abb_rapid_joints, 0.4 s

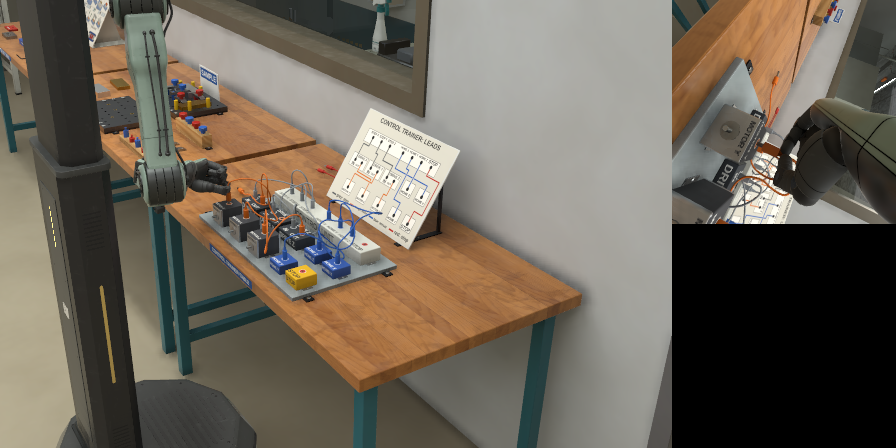R joints -77 -27 105 -77 -68 16, 359 166 115, 81 -49 -33, 51 86 -4, 0, tips 21 46 128, 26 63 130, 8 52 81, -13 49 72. Torso joints 735. Base. Camera -550 -1844 1078, 48 76 -44, 85 -53 1
MoveAbsJ [-77.4,-27.0,105.2,-76.7,-67.6,16.2], vmax, fine, tool0;
g_MoveTo 0.0;
Set_thumb [21.4,45.6,127.9];
Set_index [25.6,63.2,130.0];
Set_middle [8.2,51.9,81.3];
Set_ring [-13.4,48.8,72.3];
Set_torso [735.3];
Set_base [0.0,0.0,0.0];

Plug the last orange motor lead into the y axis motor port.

MoveAbsJ [-77.2,-26.6,102.4,-77.5,-66.9,18.4], vmax, fine, tool0;
g_MoveTo 0.4;
Set_thumb [24.4,61.5,118.6];
Set_index [28.3,47.5,119.8];
Set_middle [8.2,53.1,76.9];
Set_ring [-13.4,50.4,68.2];
Set_base [0.2,0.0,0.0];
